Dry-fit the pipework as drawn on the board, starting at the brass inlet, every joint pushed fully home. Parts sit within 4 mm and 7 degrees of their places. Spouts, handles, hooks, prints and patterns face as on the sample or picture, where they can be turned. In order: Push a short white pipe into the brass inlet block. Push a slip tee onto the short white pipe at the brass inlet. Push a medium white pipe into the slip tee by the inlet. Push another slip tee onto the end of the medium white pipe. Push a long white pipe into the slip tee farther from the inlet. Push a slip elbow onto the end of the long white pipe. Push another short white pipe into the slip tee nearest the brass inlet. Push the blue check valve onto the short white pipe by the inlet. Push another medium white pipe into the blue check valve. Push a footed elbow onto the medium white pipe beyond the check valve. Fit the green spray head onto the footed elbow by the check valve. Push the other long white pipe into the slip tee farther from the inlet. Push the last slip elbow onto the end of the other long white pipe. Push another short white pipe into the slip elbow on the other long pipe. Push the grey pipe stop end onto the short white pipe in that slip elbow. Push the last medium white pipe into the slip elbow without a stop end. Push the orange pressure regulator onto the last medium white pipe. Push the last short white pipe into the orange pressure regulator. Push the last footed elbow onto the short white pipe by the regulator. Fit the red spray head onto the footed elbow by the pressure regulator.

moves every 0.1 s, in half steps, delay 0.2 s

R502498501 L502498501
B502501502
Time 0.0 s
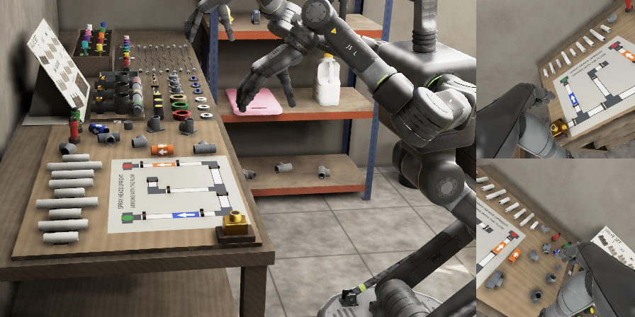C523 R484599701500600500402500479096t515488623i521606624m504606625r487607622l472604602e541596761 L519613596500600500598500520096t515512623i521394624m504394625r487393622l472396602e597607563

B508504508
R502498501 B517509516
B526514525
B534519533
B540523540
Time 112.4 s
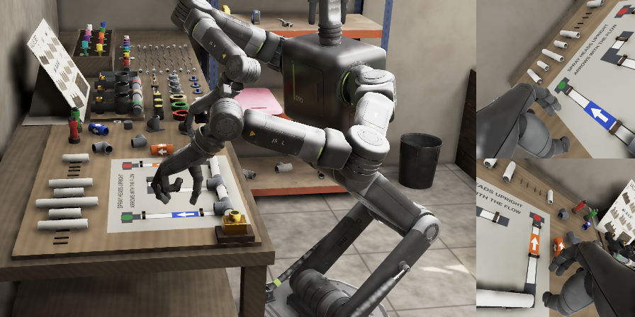C523 R480659665502600506404500528034t515522624i524571626m506572626r490541566l478539559e471585722 L469659571500600500598500479044t515483624i524424625m507424625r490460566l479461560e566631569

B494518415
B495518414
B494519412
B494518413
B494518413
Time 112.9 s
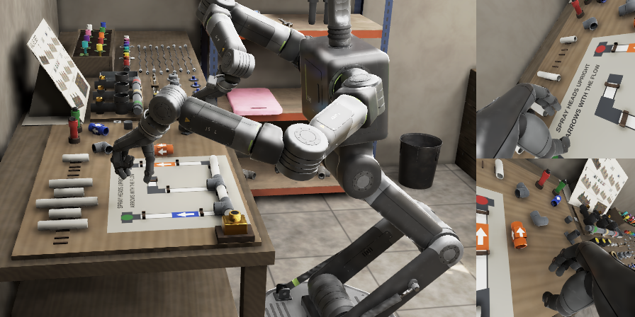C523 R481658688503600505417500555034t515522624i524571626m506572626r490541566l478539559e488585745 L441659601500600500587500451044t515483624i524424625m507424625r490460566l479461560e533631571

B495517416
B494517418
B494516422
B495516426
B495515430
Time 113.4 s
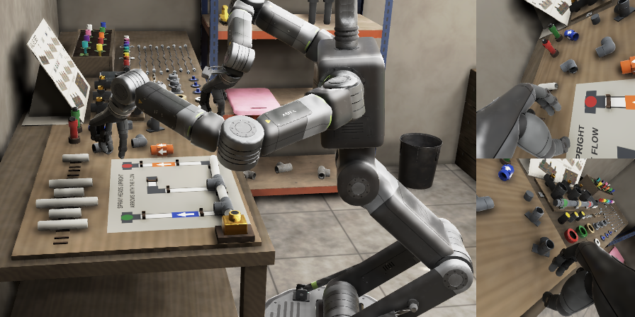C523 R487658710505600504438500578034t515522624i524571626m506572626r490541566l478539559e512585762 L423659640500600500568500427044t515483624i524424625m507424625r490460566l479461560e502631582

B495514436
B495512441
B496511448
B497509455
B497508461
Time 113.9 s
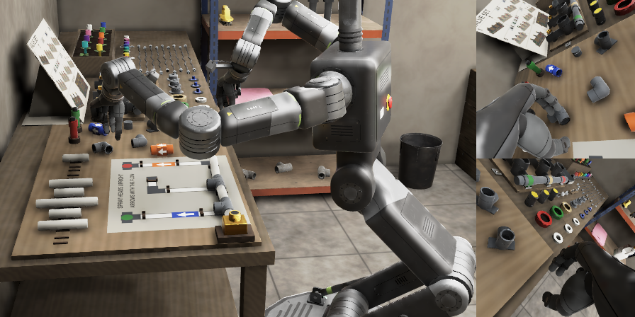C523 R498658725505600503459500591034t515522624i524571626m506572626r490541566l478539559e534585769 L418659673500600500548500412044t515483624i524424625m507424625r490460566l479461560e480631598

B498507468
B498505476
B499503484
B499501492
hold
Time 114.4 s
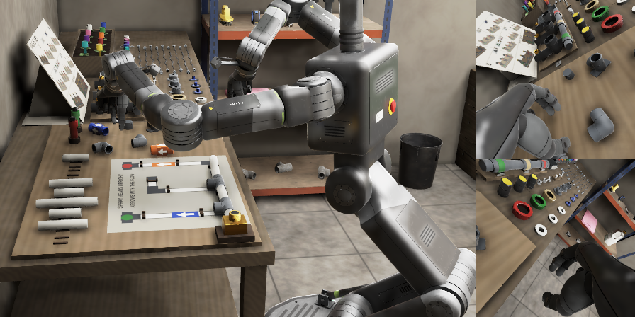C523 R504658732506600502471500596034t515522624i524571626m506572626r490541566l478539559e547585771 L419659691500600500536500407044t515483624i524424625m507424625r490460566l479461560e470631608

hold
hold
hold
Le500522511
Le501538520
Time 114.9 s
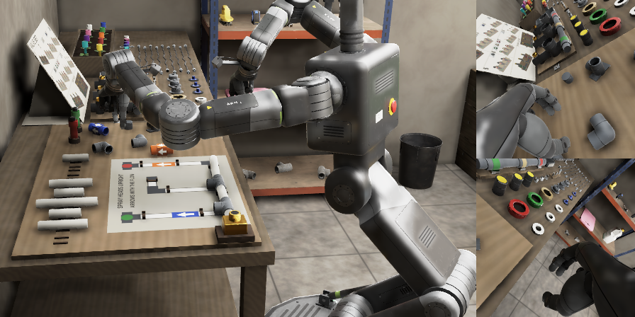C523 R505658733506600502473500596034t515522624i524571626m506572626r490541566l478539559e548585771 L419659693500600500535500406044t515483624i524424625m507424625r490460566l479461560e470631610

Le503548527
Le503548531
Le506548534
Le506544536
Le506542541
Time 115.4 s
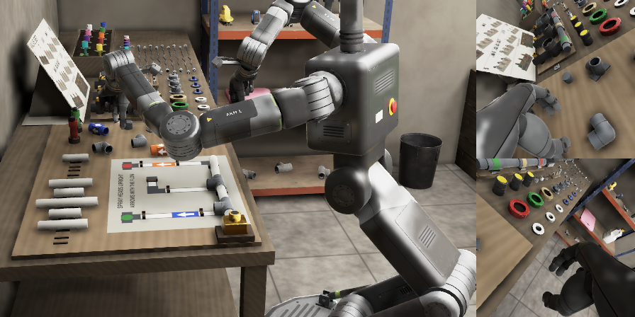C523 R505658733506600502473500596034t515522624i524571626m506572626r490541566l478539559e548585771 L419659693500600500535500406044t515483624i524424625m507424625r490460566l479461560e470640614

Le507540543
Le510538548
Le511534551
Le512532554
Le509522544
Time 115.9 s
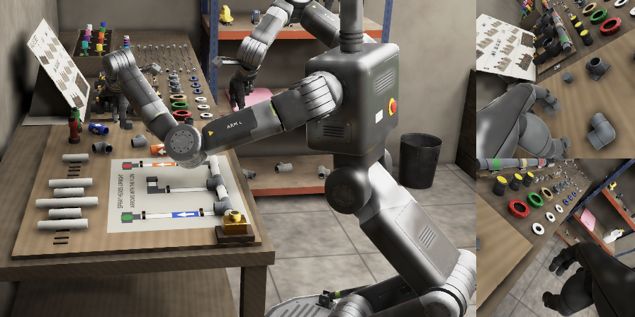C523 R505658733506600502473500596034t515522624i524571626m506572626r490541566l478539559e548585771 L419659693500600500535500406044t515483624i524424625m507424625r490460566l479461560e472651624

hold
hold
hold
hold
Le493486478
Le488472457
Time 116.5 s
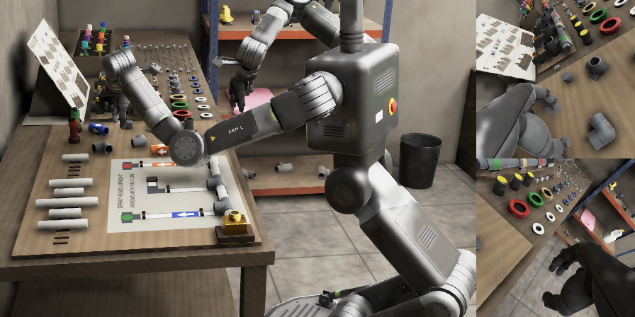C523 R505658733506600502473500596034t515522624i524571626m506572626r490541566l478539559e548585771 L419659693500600500535500406044t515483624i524424625m507424625r490460566l479461560e474656632

Le487464448
Le488462451
Le490460453
Le490456458
Le491456462
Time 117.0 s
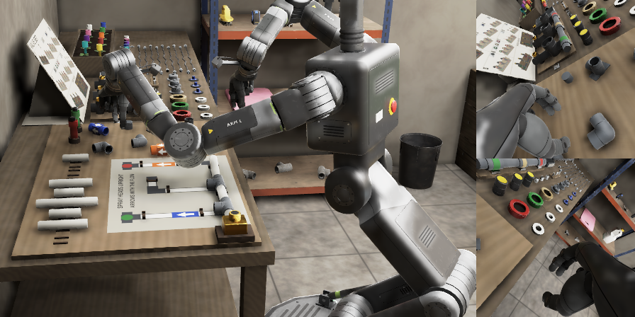C523 R505658733506600502473500596034t515522624i524571626m506572626r490541566l478539559e548585771 L419659693500600499535499406044t515483624i524424625m507424625r490460566l479461560e472649623

Le492452465
Le494454470
Le495450474
Le498454478
Le499456480
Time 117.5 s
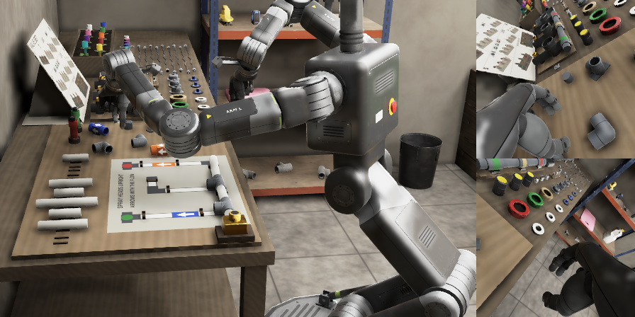C523 R505658733506600502473500596034t515522624i524571626m506572626r490541566l478539559e548585771 L419659693500600500535500406044t515483624i524424625m507424625r490460566l479461560e470637613

Le497452486
Le499452487
Le500454489
Le501454492
Le501454496
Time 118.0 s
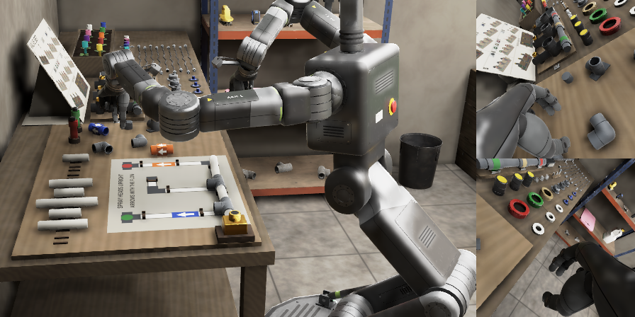C523 R505658733506600502473500596034t515522624i524571626m506572626r490541566l478539559e548585771 L419659693500600500535500406044t515483624i524424625m507424625r490460566l479461560e469625608

Le503458497
hold
hold
hold
hold
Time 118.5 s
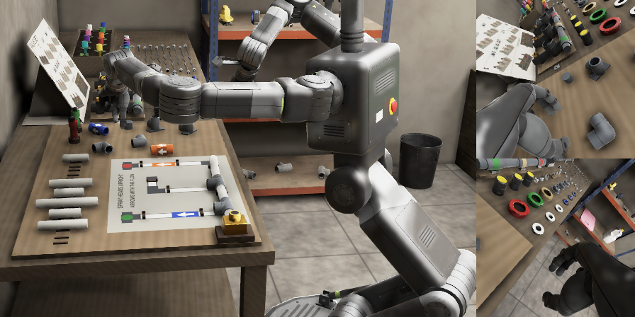C523 R505658733506600502473500596034t515522624i524571626m506572626r490541566l478539559e548584771 L419659693500600500535500406044t515483624i524424625m507424625r490460566l479461560e470615606

hold
B501501504
B504505518
B507511537
B510516553
B511518560
B511518560
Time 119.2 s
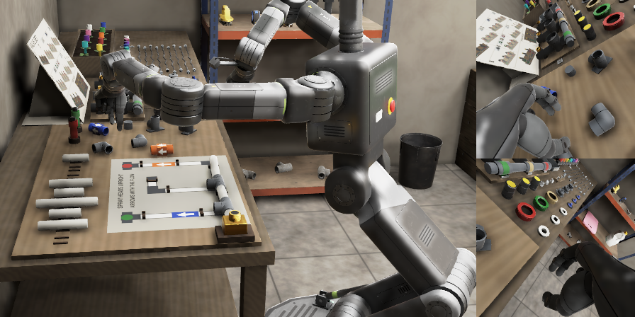C523 R501658729505600502468500595034t515522624i524571626m506572626r490541566l478539559e541584768 L417659684500600499539500408044t515483624i524424625m507424625r490460566l479461560e471615600

B509516552
B507511537
B503505517
hold
hold
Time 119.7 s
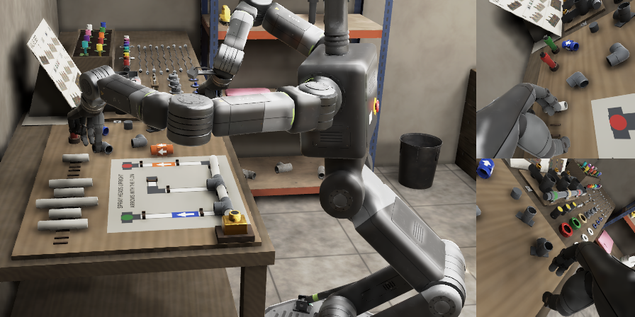C523 R482658705505600504450500587034t515522624i524571626m506572626r490541566l478539559e515584753 L408659645500600500556500417044t515483624i524424625m507424625r490460566l479461560e479615574

hold
hold
hold
hold
hold
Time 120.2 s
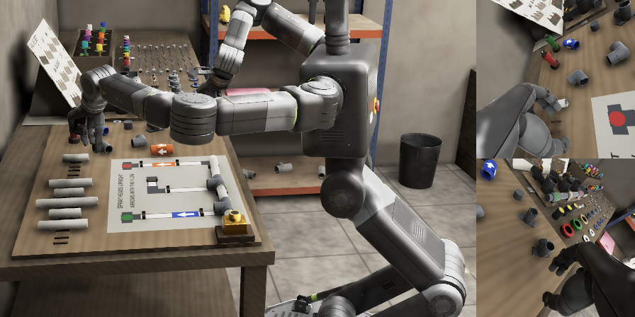C523 R483658705505600503450500587034t515522624i524571626m506572626r490541566l478539559e514584753 L409659645500600500556500417044t515483624i524424625m507424625r490460566l479461560e479615573

hold
R503498497500498500500t500496500i500505500m500504500 L507492498
R504500489500494500500t500490500i500510500m500510500 L512488490
R505500474499486502500t500490500i500510500 L527484474501498498500
R506502460499478502500 L543482458503496497500
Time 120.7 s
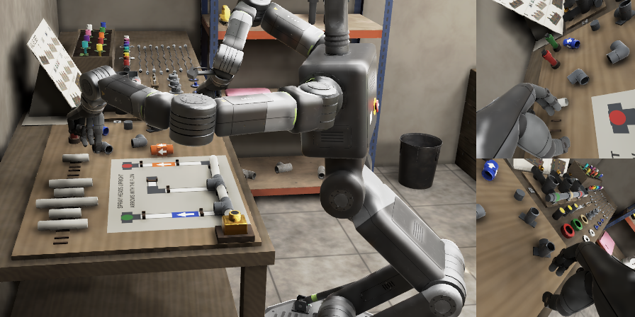C523 R482658705505600503450500586035t515522624i524572626m506572626r490541566l478539559e514584752 L409659645500600500557500417044t515483624i524424625m507424625r490460566l479461560e479615573

R510504444499468502500 L561484439504494495500
R513504432497462501500 L575488425505492493500
R513504424497458501500 L582492417505492493500
R512504421497456501500 L586496417505492493500
R512506423497456501500e489500455 L586498417505492491500
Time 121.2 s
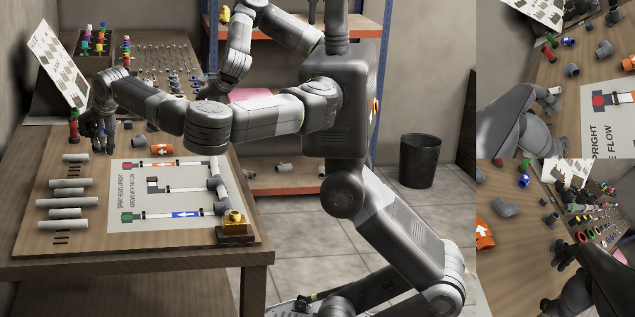C523 R484660693504600504432500573055t515512624i524582626m506581626r490541566l478539559e512585746 L421656632503600502560500420044t515483624i524424625m507424625r490460566l479461560e490615559

R512506423497456503500e484516464 L586498417505492491500
R512506423497458503500e474544471 L585496416505492493500
R512506423497458501500e470560476 L585498416505492493500
R511508425497456501500e473570471 L585500414505492491500
R512506423497456501500e478556473 L585498414505494491500
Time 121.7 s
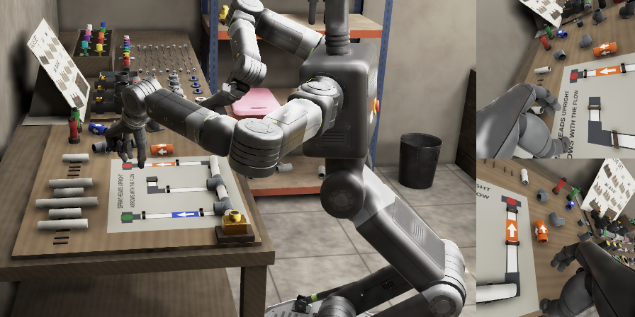C523 R486661672501600503409500541055t515512624i524582626m506582626r490541566l478539559e507589736 L442655610508599508566501425044t515483624i524424625m507424625r490460566l479461560e514618541

R511508425496458500500e481560470 L585498414505494491500
R509508429496460500500e487546467 L585494416507492494500e611520484
R509514441497466501500e492534471 L585498414507492494500e610526496
R507514453497474501500e494530476 L585498416507492494500e605524505
R504514472498484499500e493536485 L585498414505492493500e600520507
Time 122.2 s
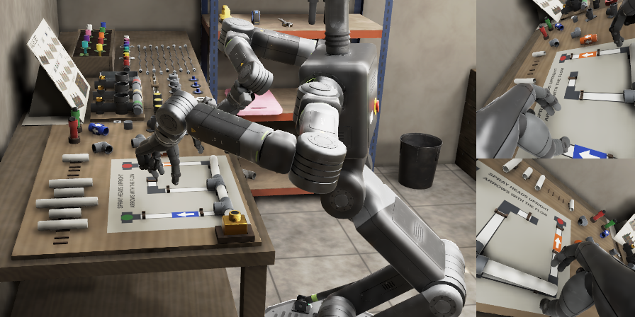C523 R488664652500600501400500504055t515512624i524582626m506582626r490541566l478539559e502604729 L465655588513598514571500430044t515483624i524424625m507424625r490460566l479461560e544622533

R501510485498492499500e495532490 L583498416505492493500
Re498518495 L583498416507492494500
L583502416507492494500
L583508416507492494500
L580516417505494493500
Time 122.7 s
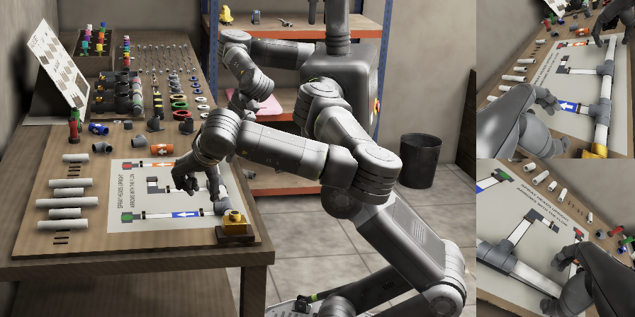C523 R489667645500600500400500490055t515512624i524582626m506582626r490541566l478539559e500611726 L487655566516596521576501435044t515483624i524424625m507424625r490460566l479461560e570628536

L573534425505494493500e545516521
L562552438505494493500
L537564463
L514564486
L501546498
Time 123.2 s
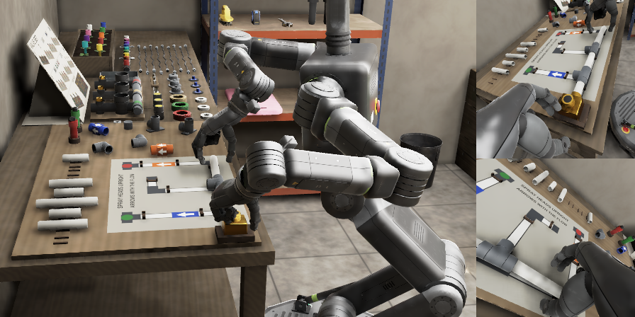C523 R489667645500600500400500491055t515512624i524582626m506582626r490541566l478539559e500611726 L507663545519594527580501441044t515483624i524424625m507424625r490460566l479461560e585632542

L497526501
hold
hold
R499500502500498500500
hold
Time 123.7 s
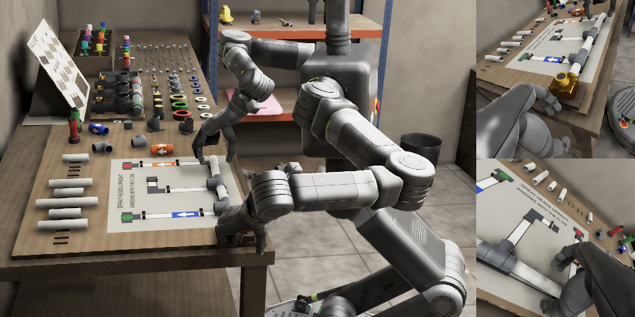C523 R489667645500600500400500491055t515512624i524582626m506582626r490541566l478539559e500611726 L509673543520594528580500441044t515483624i524424625m507424625r490460566l479461560e586634543

L499498504
hold
hold
R499498504 L497498503
R496498505 L496498505
hold
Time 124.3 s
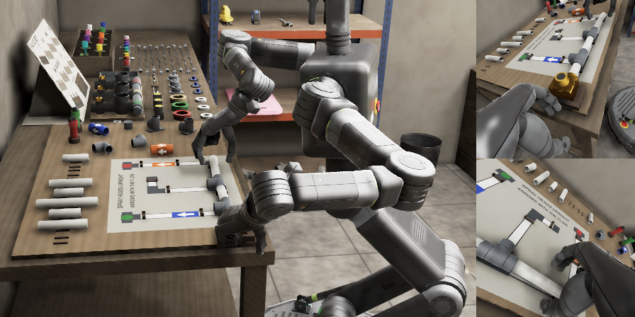C523 R489667645500600500401500490055t515512624i524582626m506582626r490541566l478539559e500611726 L509673543520594527581500441044t515483624i524424625m507424625r490460566l479461560e587634543

hold
hold
R499508502t500508500i500494500m500494500 L499498502
R500516500t500513500i500489500m500488500
R498526499t500513500i500488500m500487500e497532497
R497528501t500511500i500487500m500487500e497548497
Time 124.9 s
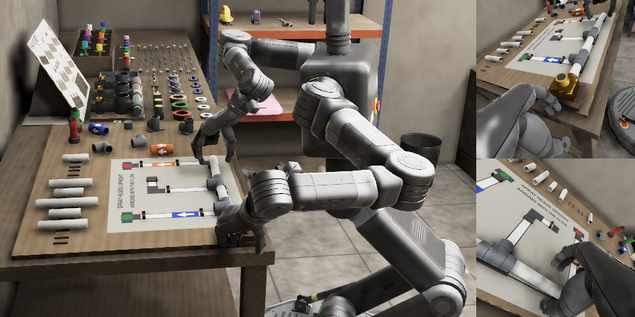C523 R489667645500600500401500490052t515513624i524581626m506580626r490541566l478539559e500612726 L508673543520594527581500441044t515483624i524424625m507424625r490460566l479461560e586634543

R499526502t500509500i500494500m500494500e498548499
R499516502t500503500i499493500m500494500e499534497
Rt500504500e500518496
Rt501512496i499491498m499492497l501500499
Rt503529488i498484494m499485493r500500497l501500498
